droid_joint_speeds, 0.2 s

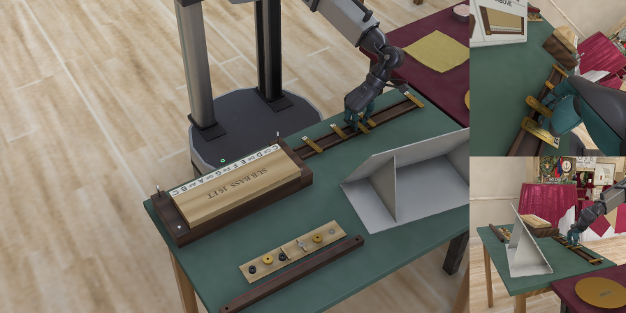R joints -12 69 161 -37 -81 112, 650 14 21, -1 0 -100, 0 -100 0, 20, tips 15 30 122, 23 65 123, 6 65 123, -8 31 79, -18 33 70. Torso joints 696. Base. Camera 1743 -938 1334, -64 30 -71, 48 87 -7

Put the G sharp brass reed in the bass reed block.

[0.00, 0.00, 0.000, 0.00, 0.00, 0.00, 0.89, 0.000, 0.012, 0.000, 0.000, -0.012, -0.003, 0.000, -0.013, 0.000, 0.000, 0.000, 0.000, 0.000, 0.000, 0.000, 0.000, 0.000, 0.000, 0.00]
